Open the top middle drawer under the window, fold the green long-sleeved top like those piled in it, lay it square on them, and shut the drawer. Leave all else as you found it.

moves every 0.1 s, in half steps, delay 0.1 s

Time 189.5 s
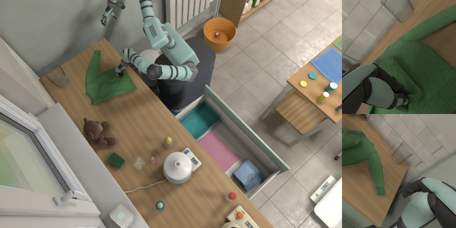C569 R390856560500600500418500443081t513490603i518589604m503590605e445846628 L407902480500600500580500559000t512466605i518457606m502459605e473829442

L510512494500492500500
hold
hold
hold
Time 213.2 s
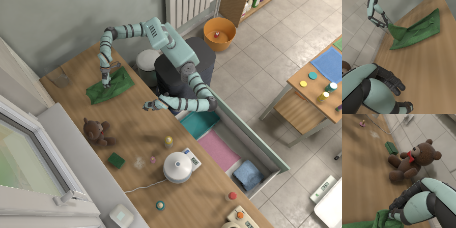C569 R396872439500600500477501403000t513532605i518542605m504540605e395854531 L462880404500600500598500480023t513478604i517443605m503443606e555855402

R523530473
R522532476500502502500
R521532480500504502500
R521530482498504500500
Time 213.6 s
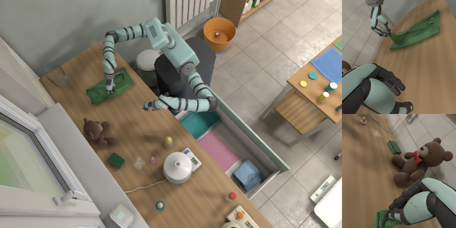C569 R401880433500600500474500403000t513532605i518542605m504540605e397857526 L462880404500600500598500480023t513478604i517443605m503443606e555855402

R518528484500504500500
R516530485500504500500
R513532487498504500500
R515532487498504500500
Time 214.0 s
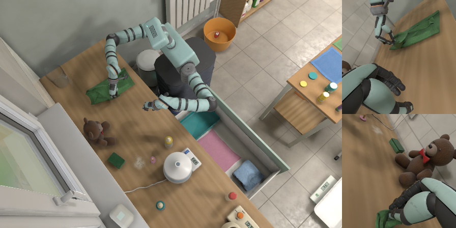C569 R404888429500600500471500404000t513532605i518542605m504540605e398860523 L462880404500600500598500480023t513478604i517443605m503443606e555855402

R515532489500506500500
R513534491
R510524494500502500500
R504508499
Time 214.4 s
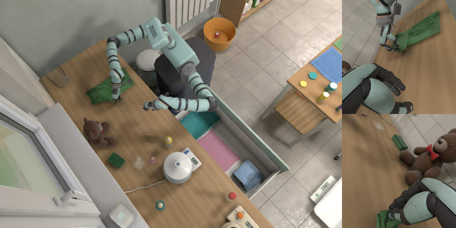C569 R407895426500600500469500405000t513532605i518542605m504540605e398863521 L462880404500600500598500480023t513478604i517443605m503443606e555855402

hold
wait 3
R499494504
hold
hold
